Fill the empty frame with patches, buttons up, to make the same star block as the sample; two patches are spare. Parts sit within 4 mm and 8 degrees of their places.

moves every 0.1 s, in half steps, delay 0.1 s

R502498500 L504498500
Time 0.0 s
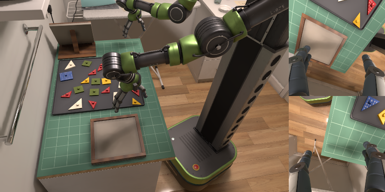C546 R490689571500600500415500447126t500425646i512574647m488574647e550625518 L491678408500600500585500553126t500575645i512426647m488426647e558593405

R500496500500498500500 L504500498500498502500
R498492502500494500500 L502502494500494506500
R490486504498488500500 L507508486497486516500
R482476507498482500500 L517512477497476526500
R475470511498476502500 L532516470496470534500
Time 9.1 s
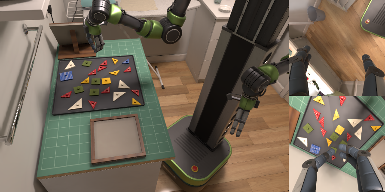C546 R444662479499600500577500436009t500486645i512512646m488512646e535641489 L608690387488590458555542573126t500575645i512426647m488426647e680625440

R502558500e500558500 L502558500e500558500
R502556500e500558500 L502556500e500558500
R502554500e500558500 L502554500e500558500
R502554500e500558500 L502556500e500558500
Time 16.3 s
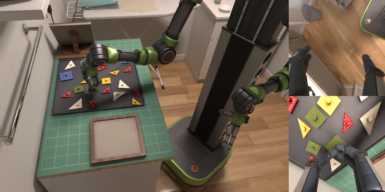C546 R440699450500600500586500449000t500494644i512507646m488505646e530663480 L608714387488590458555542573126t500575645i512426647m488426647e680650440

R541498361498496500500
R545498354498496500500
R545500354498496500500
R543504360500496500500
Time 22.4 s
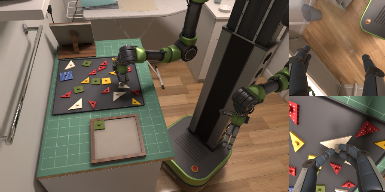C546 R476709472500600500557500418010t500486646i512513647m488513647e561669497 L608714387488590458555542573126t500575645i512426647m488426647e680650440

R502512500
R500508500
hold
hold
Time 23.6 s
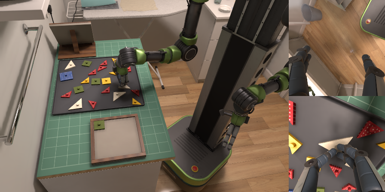C546 R476711472500600500557500418000t500492644i512507646m488505646e561669497 L608714387488590458555542573126t500575645i512426647m488426647e680650440

Rm500499500
Rt500503500
Ri500495498
Rt500503499m500499500
Rt500502499i500496499
Rt500501500i500499500
Rt500499500i500501500m500501500
Rt500498500i500502500m500503500
Rt500496500i500504500m500504500
Rt500495500i500505500m500505500
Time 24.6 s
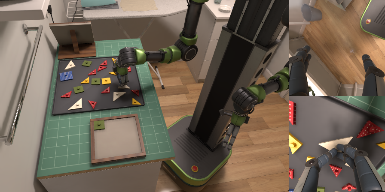C546 R476711472500600500557500418000t500492645i512508647m488506646e561669497 L608714387488590458555542573126t500575645i512426647m488426647e680650440

Rt500494500i500506500m500505500
Rt500494501i500504500m500505501
Rt500497501i500502500
hold
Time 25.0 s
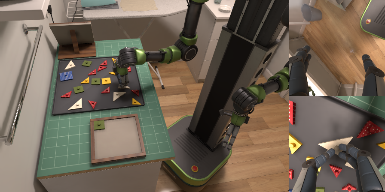C546 R476711472500600500557500418011t500485646i512514647m488512647e561669497 L608714387488590458555542573126t500575645i512426647m488426647e680650440

Rt500501500i500499500
R500498498
R498498498
hold
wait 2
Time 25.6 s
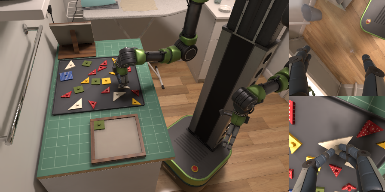C546 R475711472500600500557500418009t500486646i512513647m488512647e561669497 L608714387488590458555542573126t500575645i512426647m488426647e680650440

Rt500505500i500494500m500495500
hold
Rt500505500i500494500m500495500
Rt500506500i500499500m500495500
Rt500503498i500497498m500498499
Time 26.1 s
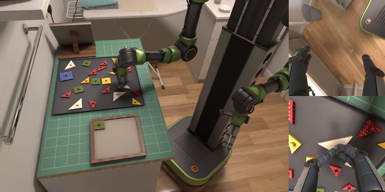C546 R475711472500600500557500418001t500490646i512509647m488508647e561669497 L608714387488590458555542573126t500575645i512426647m488426647e680650440

Rt500504498i500496498m500498499
hold
Rt500504499i500495499m500498499
Ri500495499
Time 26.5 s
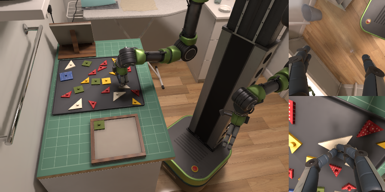C546 R475711472500600500557500418000t500493645i512507647m488505646e561669497 L608714387488590458555542573126t500575645i512426647m488426647e680650440

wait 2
R500494500
R500484500
R500466500
R502452500
R502450500
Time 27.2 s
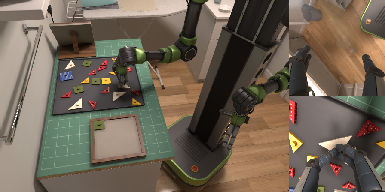C546 R475708471500600500557500418000t500494645i512507647m488505646e560669497 L608714387488590458555542573126t500575645i512426647m488426647e680650440

R502456500
R500470500
hold
hold
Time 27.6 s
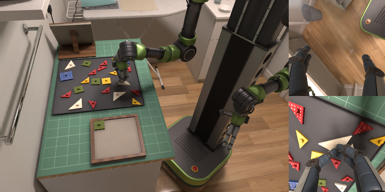C546 R475702471500600500557500418000t500494645i512507647m488505646e559669496 L608714387488590458555542573126t500575645i512426647m488426647e680650440

hold
hold
R502490492500496500500
R500482478500488500500
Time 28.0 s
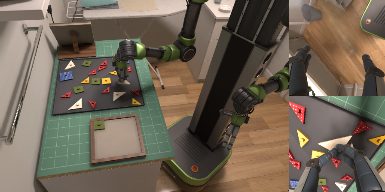C546 R475701471500600500558500418000t500494645i512507647m488505646e559669496 L608714387488590458555542573126t500575645i512426647m488426647e680650440

R500482449500474500500
R497488420500460500500
R496496383500444500500
R496498355498432500500
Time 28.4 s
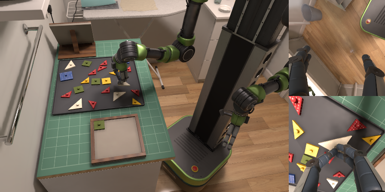C546 R475699461500600501572501430000t500494645i512507647m488505646e556669494 L608714387488590458555542573126t500575645i512426647m488426647e680650440

R497498334498424500500
R497498326498422500500
R497502326498424500500
R498506333498430500500
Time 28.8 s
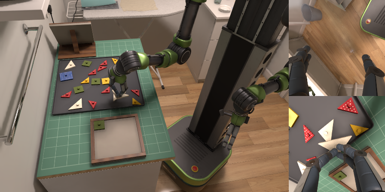C546 R474699434500600501594500465000t500494645i512507647m488505646e549668486 L608714387488590458555542573126t500575645i512426647m488426647e680650440

R497512347498438500500
R497516367498448500500
R498518394498460500500
R499518420498470502500
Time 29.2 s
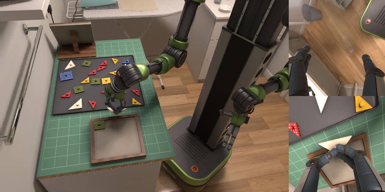C546 R473701412500600501600500495000t500494645i512507647m488505646e543665476 L608714387488590458555541573126t500575645i512426647m488426647e680650440

R500514447498480502500
R502510470
R501504486498494500500
hold
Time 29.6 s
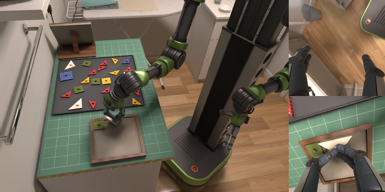C546 R473704405500600501600500504000t500494645i512507647m488505646e542664473 L608714387488590458555541573126t500575645i512426647m488426647e680650440

R500500500
hold
hold
R502508502
R504516503
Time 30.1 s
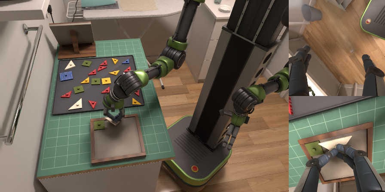C546 R473704405500600500600500504000t500494645i512507647m488505646e542664473 L608714387488590458555541573126t500575645i512426647m488426647e680650440

R504522503
R504522503
R499518504
R497512506
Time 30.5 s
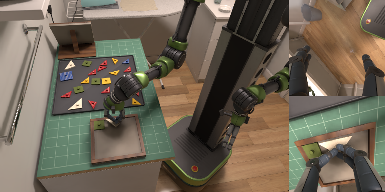C546 R474707405500600501600500504000t500494645i512507647m488505646e542665474 L608714387488590458555541573126t500575645i512426647m488426647e680650440

R497510506
R499508504
Rt500500499i500498498m500501500
Rt500496500i500502499m500505501
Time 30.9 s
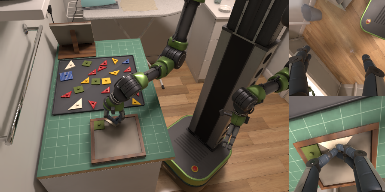C546 R473709405500600500600500504000t500494645i512507647m488505646e542665474 L608714387488590458555541573126t500575645i512426647m488426647e680650440

Rt500493500i500505499m500508501
R500500502t500492501i500506500
Rt500495501
hold
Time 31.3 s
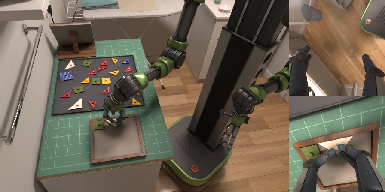C546 R473709405500600500600500504009t500486645i512512646m488512646e542665474 L608714387488590458555541573126t500575645i512426647m488426647e680650440

hold
R502486502
R502474502
R498462510500502500500
R492458521500506500500
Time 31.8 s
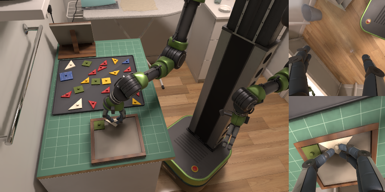C546 R473707405500600500600500504010t500486646i512513646m488513647e542665474 L608714387488590458555541573126t500575645i512426647m488426647e680650440

R479458547500510500500
R465462575500516500500
R449470608500524500500
R436480632500530500500
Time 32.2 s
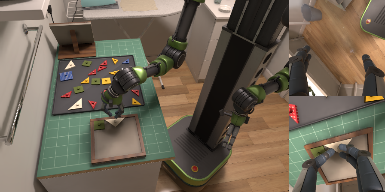C546 R469701413500600500600500498010t500486646i512513646m488513647e542665477 L608714387488590458555541573126t500575645i512426647m488426647e680650440

R428488649500534500500
R425496659500536500500
R424506662502538500500
R424516661502538502500
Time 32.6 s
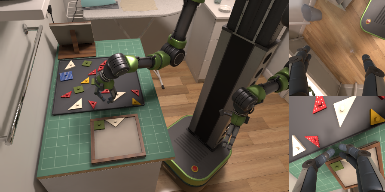C546 R458699436501600499598499480010t500486646i512513646m488513647e541666483 L608714387488590458555541573126t500575645i512426647m488426647e680650440

R425526657502538502500
R428532651502536502500
R435532638502532500500
R442528621502526500500
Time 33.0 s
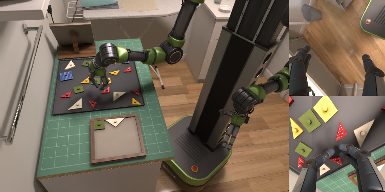C546 R446703460500600499592500461010t500486646i512513646m488513647e538666488 L608714387488590458555542573126t500575645i512426647m488426647e680650440

R455524595502520500500
R466520573502516502500
R479516547
R488510528500506502500
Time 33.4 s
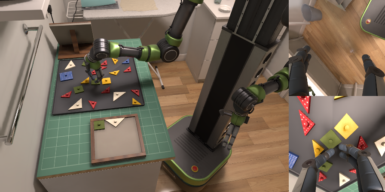C546 R438707475500600500587500450010t500486646i512513646m488513647e535666490 L608714387488590458555542573126t500575645i512426647m488426647e680650440

hold
R499502506500502500500
hold
hold
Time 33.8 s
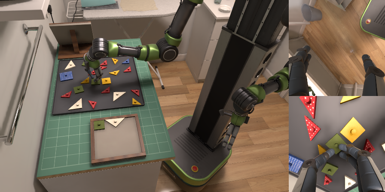C546 R437708478500600500586500449010t500486646i512513646m488513647e535666490 L608714387488590458555542573126t500575645i512426647m488426647e680650440

hold
R502504500
R504512501
R504516501
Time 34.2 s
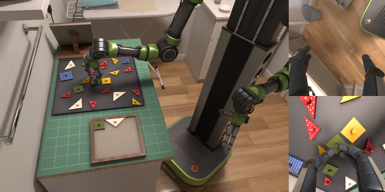C546 R437709478500600500586500448010t500486646i512513646m488513647e535666490 L608714387488590458555542573126t500575645i512426647m488426647e680650440

R504514501
hold
R502504500
hold
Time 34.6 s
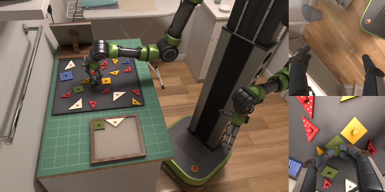C546 R437711478500600500586500449010t500486646i512513646m488513647e535666490 L608714387488590458555542573126t500575645i512426647m488426647e680650440

Rt500505500i500496500m500496500
Rt500506500i500495500m500495500
Rt500506500m500495500
Rt500506500i500495500m500495500
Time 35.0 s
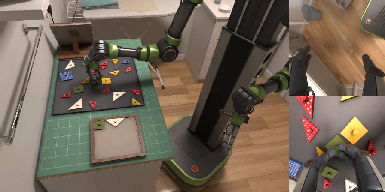C546 R437711478500600500586500449002t500490646i512510647m488509647e535666490 L608714387488590458555542573126t500575645i512426647m488426647e680650440

Rt500502499i500499499m500499499
Rt500504498i500497499m500498499
Ri500497498
Rt500504498i500496499m500498499
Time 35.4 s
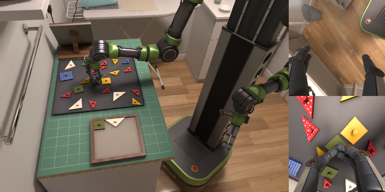C546 R437711478500600500586500449000t500494645i512508646m488506646e535666490 L608714387488590458555542573126t500575645i512426647m488426647e680650440

hold
hold
R502492500
R502482500
R502464500
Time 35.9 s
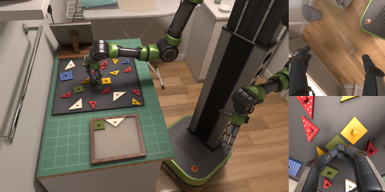C546 R437710478500600500586500449000t500494644i512508647m488506645e535666490 L608714387488590458555541573126t500575645i512426647m488426647e680650440

R502450500
R502448500
R502454500
hold
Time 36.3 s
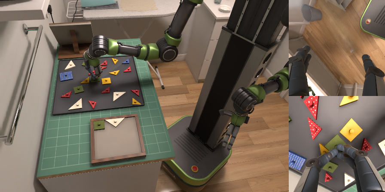C546 R438703478500600500586500448000t500494644i512508647m488506645e534665490 L608714387488590458555542573126t500575645i512426647m488426647e680650440

R500484500
hold
hold
hold
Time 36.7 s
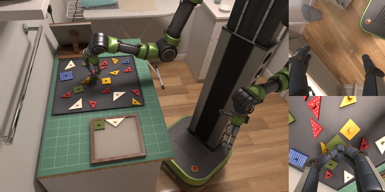C546 R437701478500600500586500449000t500494644i512508647m488506645e534665490 L608714387488590458555541573126t500575645i512426647m488426647e680650440

R507490493
R516482483
R532482461
R547488438
R568494413
